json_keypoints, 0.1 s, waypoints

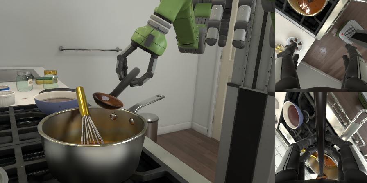R 592 43 170, 34 -29 -89, -71 55 -45, 17, tips 19 -16 146, 18 16 146, -18 16 146, -18 -18 146. L 551 320 284, 4 -1 -100, -83 -55 -3, 126, tips 18 74 147, 18 -74 147, -18 -74 147, -18 74 147. Camera 896 589 278, -51 -83 -23, -86 51 5
{"right": {"points": [551.9, 77.6, 277.7, 605.4, 32.7, 178.4, 579.5, 52.6, 162.2], "thumb": [18.8, -16.5, 145.7], "index": [18.4, 16.0, 146.2], "middle": [-18.4, 16.0, 146.4], "ring": [-18.4, -17.6, 145.9]}, "left": {"points": [546.1, 321.4, 403.5, 490.1, 279.9, 281.5, 611.9, 360.5, 285.7], "thumb": [18.4, 74.0, 146.6], "index": [18.4, -74.1, 146.5], "middle": [-18.4, -74.1, 146.5], "ring": [-18.4, 74.1, 146.5]}}

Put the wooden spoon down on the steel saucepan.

{"right": {"points": [559.7, 81.1, 278.1, 588.9, 55.7, 163.9, 572.3, 70.5, 158.7], "thumb": [18.9, 0.1, 138.0], "index": [17.4, -8.3, 135.3], "middle": [-19.4, -8.0, 135.4], "ring": [-19.4, 5.4, 135.9]}, "left": {"points": [546.2, 322.0, 404.1, 490.3, 280.6, 282.0, 612.1, 361.2, 286.3]}}
